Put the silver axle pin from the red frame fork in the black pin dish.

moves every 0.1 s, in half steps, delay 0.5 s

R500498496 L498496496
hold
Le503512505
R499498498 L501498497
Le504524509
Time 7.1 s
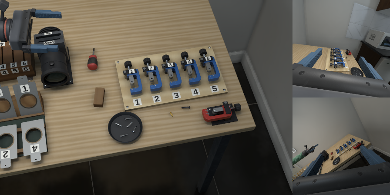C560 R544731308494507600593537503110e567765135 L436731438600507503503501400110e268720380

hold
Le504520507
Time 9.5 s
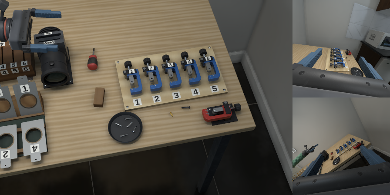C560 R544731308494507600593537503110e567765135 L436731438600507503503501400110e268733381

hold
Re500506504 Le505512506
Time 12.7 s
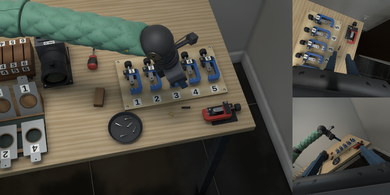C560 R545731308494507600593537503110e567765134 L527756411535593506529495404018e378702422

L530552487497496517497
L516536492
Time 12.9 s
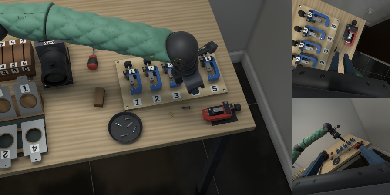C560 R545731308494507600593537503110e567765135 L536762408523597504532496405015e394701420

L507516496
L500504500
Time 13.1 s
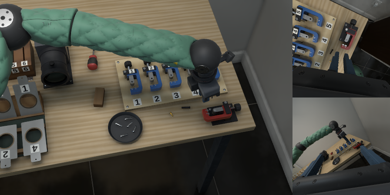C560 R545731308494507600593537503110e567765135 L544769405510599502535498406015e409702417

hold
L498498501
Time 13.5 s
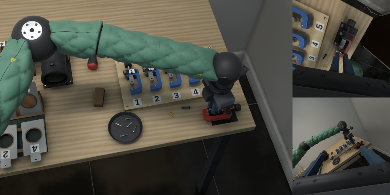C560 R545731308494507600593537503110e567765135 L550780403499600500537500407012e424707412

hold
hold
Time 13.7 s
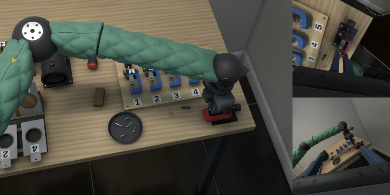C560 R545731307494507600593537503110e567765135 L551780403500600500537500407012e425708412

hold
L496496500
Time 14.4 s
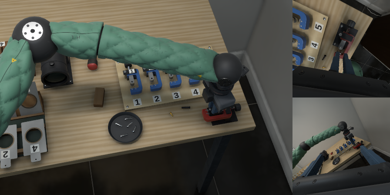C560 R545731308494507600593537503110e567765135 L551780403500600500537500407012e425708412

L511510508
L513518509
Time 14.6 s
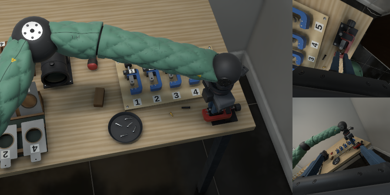C560 R545731308494507600593537503110e567765135 L550780403500600500537500407012e424707412

L513522509
L508520507
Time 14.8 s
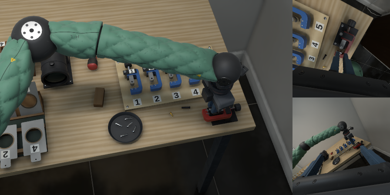C560 R545731308494507600593537503110e567765135 L550780403500600500537500407012e424707412

L501514502
L497508499
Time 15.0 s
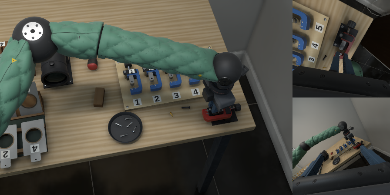C560 R545731308494507600593537503110e567765135 L551781404500600500537500407012e425708412

L496504500
L497500499
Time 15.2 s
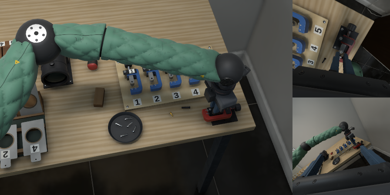C560 R545731308494507600593537503110e567765135 L553783405500600500537500407012e427709411

L497500499500500500488
hold
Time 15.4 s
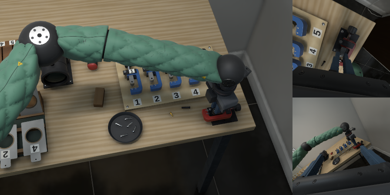C560 R545731308494507600593537503110e567765135 L554786405500600500537500407012e428711411

hold
hold
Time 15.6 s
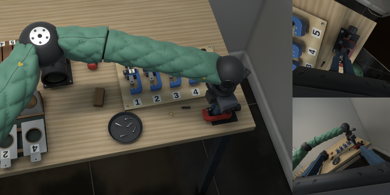C560 R545731308494507600593537503110e567765135 L554787405500600500537500407012e428712411

hold
hold
L497496499
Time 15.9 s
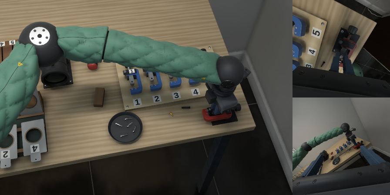C560 R545731307494507600593537503110e567765135 L554787405500600500537500407012e428712411

L497492499
L497486499
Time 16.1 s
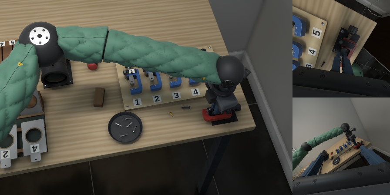C560 R545731308494507600593537503110e567765135 L554787405500600500537500407007e428712411

L497480499
L497476499
L497472499
L497468499e512490492
L496464500
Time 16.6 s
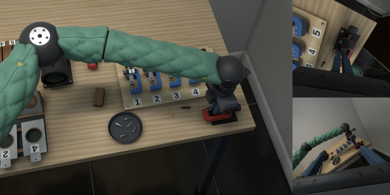C560 R545731308494507600593537503110e567765135 L554786405500600500537500407007e428711411

L486458498504500494500
L470456495504502487500
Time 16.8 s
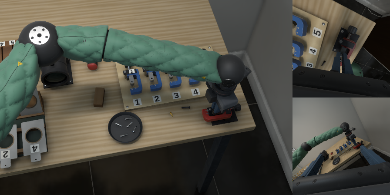C560 R545731308494507600593537503110e567765135 L554785405500600500537500407007e428711411

L444454490507502479500
L420462487510502470500
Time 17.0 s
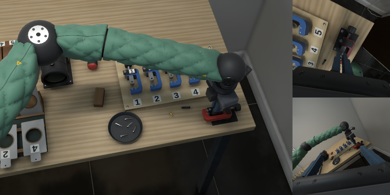C560 R545731308494507600593537503110e567765135 L554782405500600500537500407007e428710411

L403472484511504468500
L398480479511504468500
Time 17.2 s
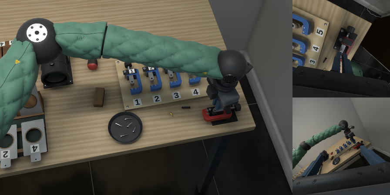C560 R545731308494507600593537503110e567765135 L554779405500600500537500407007e427707410

L395488478508502476500e380502524
L394494479504502485500e392504516
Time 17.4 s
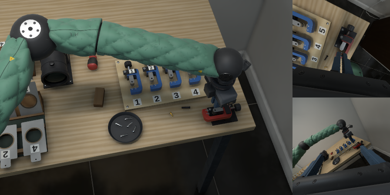C560 R545731308493507600593537503110e567765135 L551774405504600502536501407007e422704412

L393500478501504493500e401510512
L391506478e408514508
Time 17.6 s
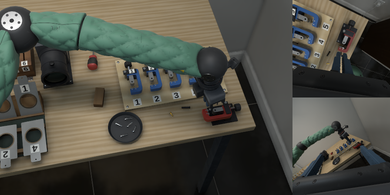C560 R545731308493507600593537503110e567765135 L543770403515599506536501407007e409702416

L391512478499502503500e413516505
L391520478499504503500e410520503
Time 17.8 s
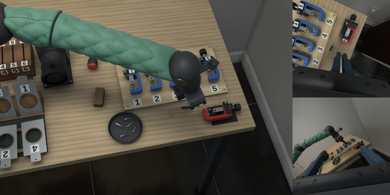C560 R544731307494507600593537503110e567764134 L532768401527596510534501406007e394701420

L394532479e415528500
L396542480498502501500e416534497
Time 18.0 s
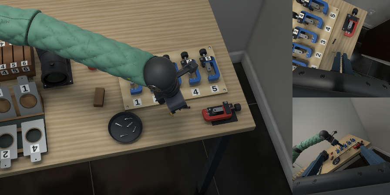C560 R545731307494507600593537503110e567765134 L521768399533594512534500406007e381701422

L418550483498502501500
L440556487
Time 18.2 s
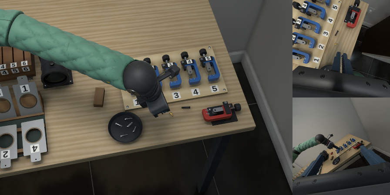C560 R545731308493507600593537503110e567765135 L510768396535593512533500405007e369702423

L465546493501502502500
L485530496
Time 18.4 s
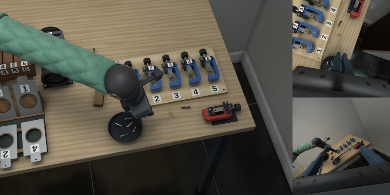C560 R545731308493507600593537503110e567765135 L498770394534593512531500405007e359704423

L493514499
hold
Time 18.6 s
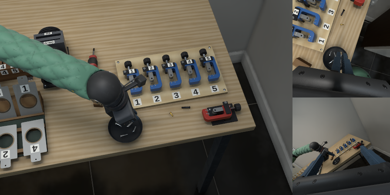C560 R545731308493507600593537503110e567765134 L488775391535593511531500405007e349707422

hold
hold
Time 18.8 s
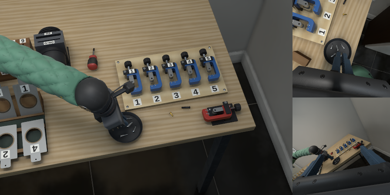C560 R545731308494507600593537503110e567765134 L481781390534593511530500405007e343711422

hold
hold
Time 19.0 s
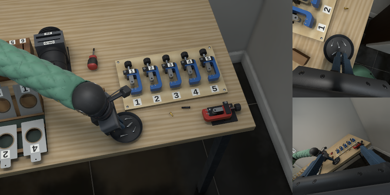C560 R545731308494507600593537503110e567765135 L479785390534593511529500404007e342713422

L500498500
L502500499
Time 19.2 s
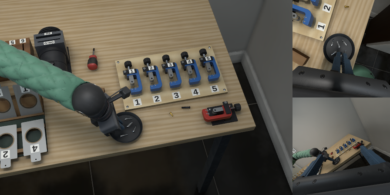C560 R545731308493507600593537503110e567765135 L479785390534593511529500404007e342713422

hold
hold
hold
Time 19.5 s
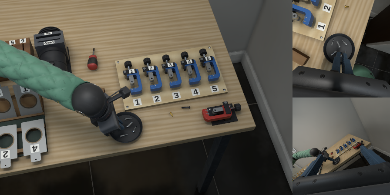C560 R545731308493507600593537503110e567765135 L479785390534593511530500404007e342713422

L496506500
L493514499
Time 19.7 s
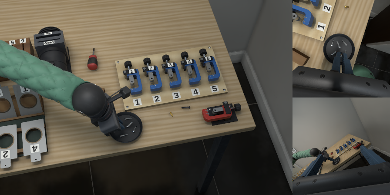C560 R545731308494507600593537503110e567765135 L479785390534593511529500404007e342713422

L493516499
L496512500
L497506499
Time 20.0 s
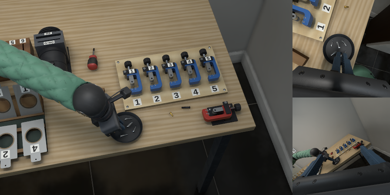C560 R545731308494507600593537503110e567765134 L479785389534593511529500404007e342713422

hold
hold
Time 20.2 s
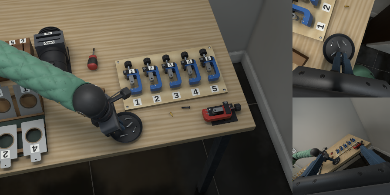C560 R545731308494507600593537503110e567765134 L479787389534593511529500404007e342713422

hold
hold
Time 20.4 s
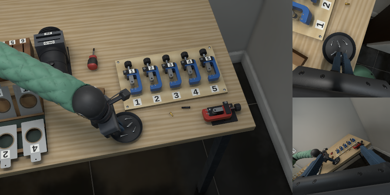C560 R545731308494507600593537503110e567765134 L479788389534593511529500404007e342714422

hold
hold
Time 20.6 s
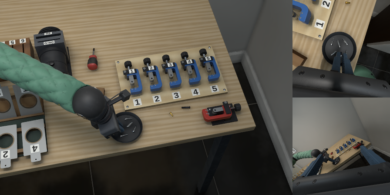C560 R545731308494507600593537503110e567765134 L479789389534593511530500404007e342715422

hold
L496498500500500500515
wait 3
L497492499e503492501
L495484498
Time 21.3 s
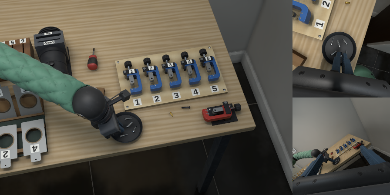C560 R545731308494507600593537503110e567765134 L479789389534593511529500404007e342715422

L489468496500500500524
L484448495
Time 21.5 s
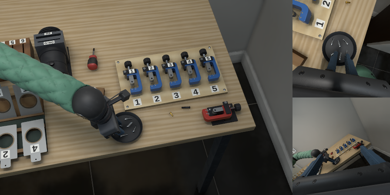C560 R545731308494507600593537503110e567765134 L478789389534593511529500404022e342715422

L484428495500500500540
L484414495500500500539e485472492
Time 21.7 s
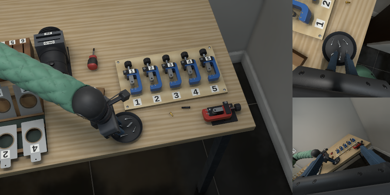C560 R545731308494507600593537503110e567765134 L478789389534594511529500404022e342715422

L487412496500500500540e487466491
L489422496500500500525e494470492
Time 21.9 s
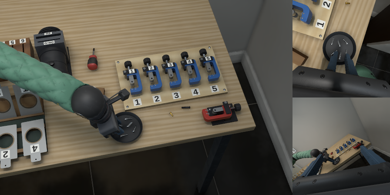C560 R545731308494507600593537503110e567765134 L478787389534594511529500404032e342714422

L495438498e500480496
L496458500e499488498
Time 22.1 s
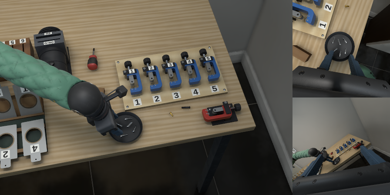C560 R545731308494507600593537503110e567765134 L476781389534593511530500404056e339712421

L496478500
hold
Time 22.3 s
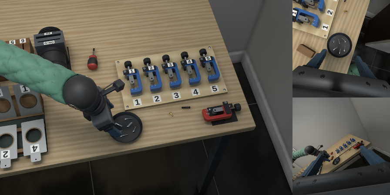C560 R545731308494507600593537503110e567765134 L475772388534593511529500404095e337709420

hold
hold
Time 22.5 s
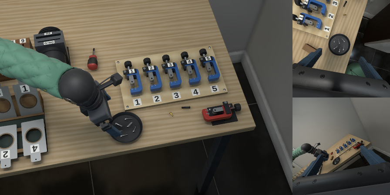C560 R545731308494507600593537503110e567765134 L474764388534593511529500404110e335706419

hold
hold
